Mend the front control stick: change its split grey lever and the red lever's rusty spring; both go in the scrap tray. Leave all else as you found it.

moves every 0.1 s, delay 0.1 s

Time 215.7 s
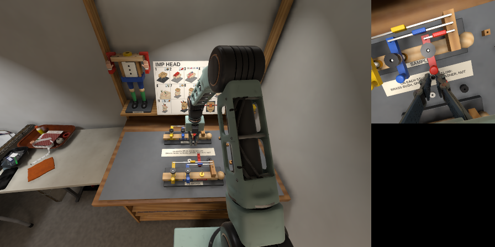C542 R508657385500600500600500503014e522526321

R501466488
R504474477
R507481465
R508487456
R509492452
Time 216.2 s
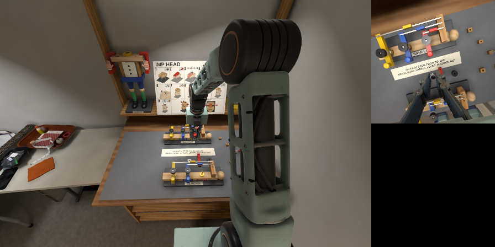C542 R510641374500600501600500503014e524514305

R510495451
R509499451
R509502452
R508506455
R507511461
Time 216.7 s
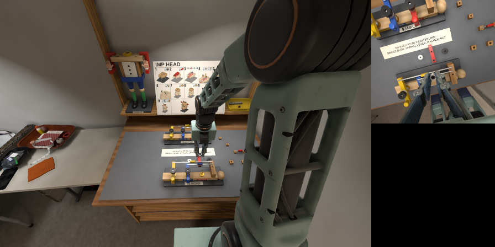C542 R515640347500600501600500503014e527505287

R505515474
R502515489
R501510497
hold
hold
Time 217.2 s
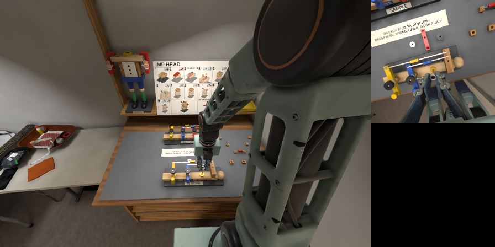C542 R517647337500600500600500503014e527505287

hold
hold
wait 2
R500502500
R500505500
R500507500
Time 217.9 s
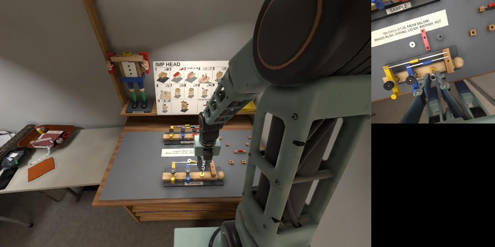C542 R517647338500600500600500503014e527505288

R500507500
R500507500
R500507500
R500506500
R500505500
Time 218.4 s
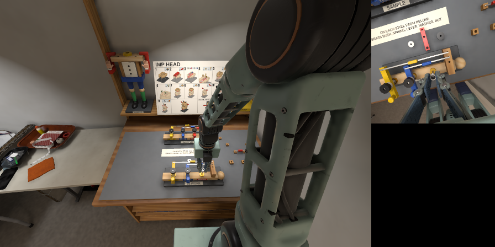C542 R517651337500600500600500503014e526507292

R500503500
hold
hold
R500508500
R500515500
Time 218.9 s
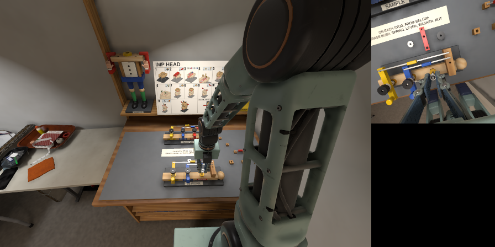C542 R516652338500600500600500503014e526508294

R500516500
R500512500500500500510
R500506500
hold
hold
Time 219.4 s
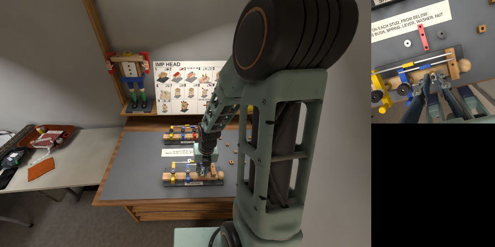C542 R517659337500600500600500503025e525510299

R500498500
R500491500
R500483500
R500476500
R500473501
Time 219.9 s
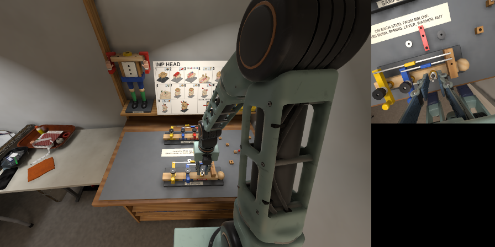C542 R517653337500600500600500503025e526507292

R499475504
R499480510
R499491524
R499501539
R499512546
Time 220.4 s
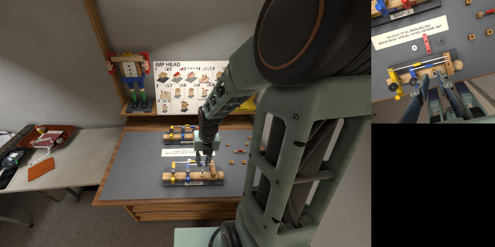C542 R516644345500600500600500503025e526507292

R499520547
R499531538
R499537527
R499532514
R500524504
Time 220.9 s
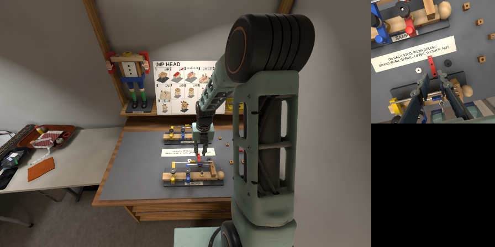C542 R516658365500600499600500503025e525519314

R500512500
hold
hold
hold
R500506500
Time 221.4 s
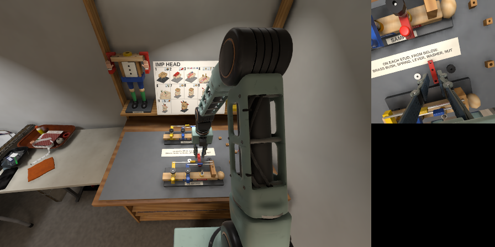C542 R516663365500600500600500503025e525521315

R501513500
R501518500
R500519500
R500514500
R500510500
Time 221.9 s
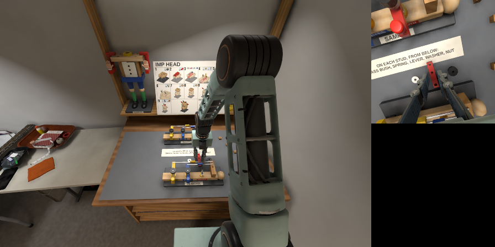C542 R516670365500600499600500503025e524526321

hold
hold
R500500500
R500500500500500500475
hold
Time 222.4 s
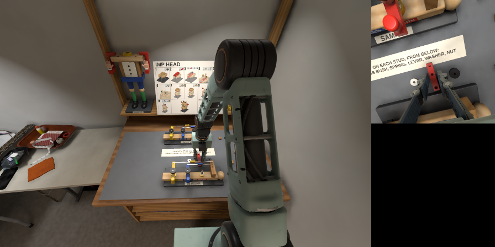C542 R516672365500600500600500503024e524526322

hold
hold
hold
hold
R500495500
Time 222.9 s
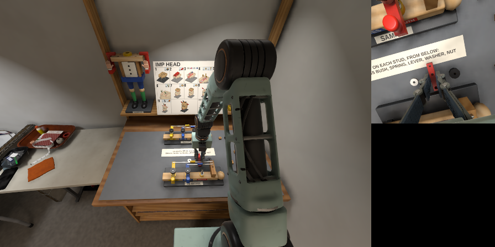C542 R516672365500600500600500503015e524526322

R500486500
R500474500
R500460500
R500455500
R500458499
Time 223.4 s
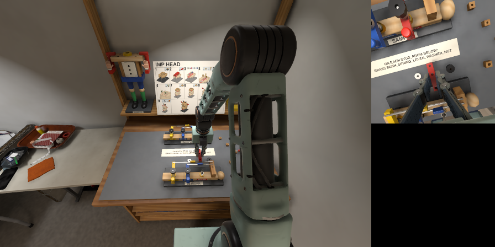C542 R516656366500600500600500503015e525517311

R500467493
R500476481
R501483466
R501489454
R502495450
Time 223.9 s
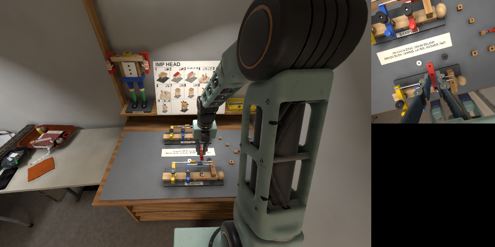C542 R516643352500600500600500503015e526508294

R502500453
R501506462
R500511478
R500511491
hold
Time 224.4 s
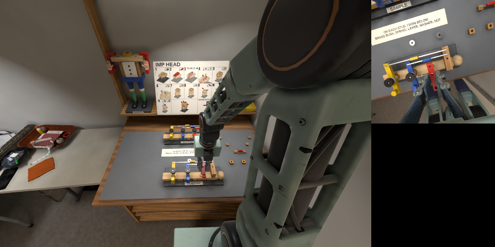C542 R517646335500600500600500503015e527505285

hold
hold
R500500500
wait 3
R500502501
R500504501500499500500
R500505501
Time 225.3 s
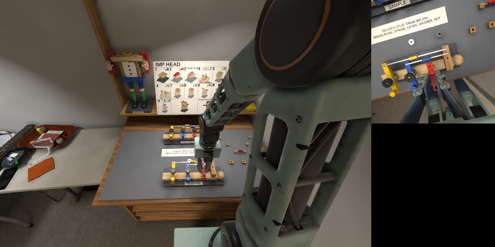C542 R517647335500600500600500503015e526505287

R500506500
R500507500
R500507500
R500506500
R500505500
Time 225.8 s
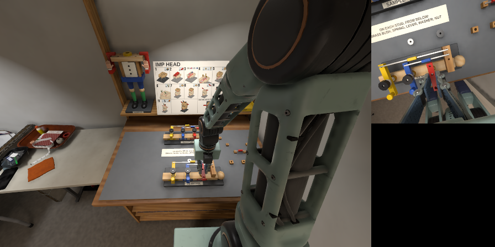C542 R517651335500600500600500504015e526506290

R500503499
hold
R500500500
hold
R500501500
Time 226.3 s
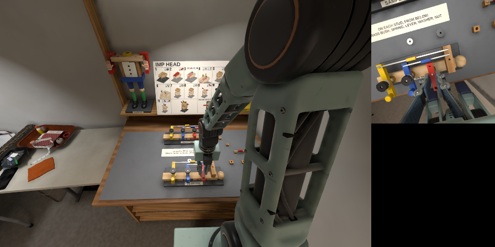C542 R517652335500600500600500504015e526507291

R500504500
R500508500
R500508500
R500506500500500500511
R500503500
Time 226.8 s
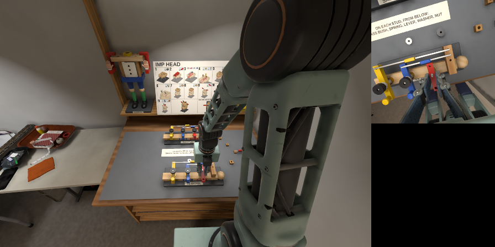C542 R517655335500600499600500504015e526508294

hold
hold
R500499500
R500492500
R500484500
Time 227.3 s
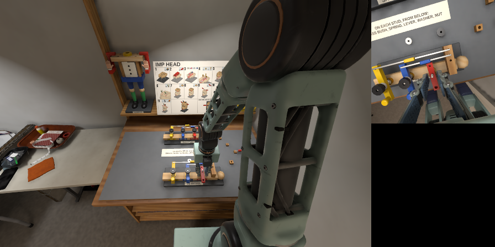C542 R517654335500600500600500504026e526507293

R499478501
R498477503
R493483514
R487490526500500500505
R482498537
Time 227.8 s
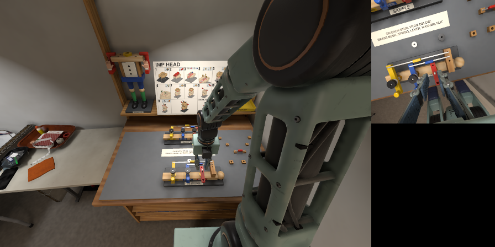C542 R513644341500600500600500503029e526505288

R479504543
R478512543
R479520540
R484530530
R491535519501501500500
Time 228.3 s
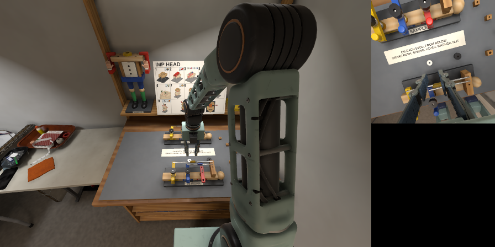C542 R503653362500600499600500504031e520516308

R496530509
R499521502
R500511499
hold
hold
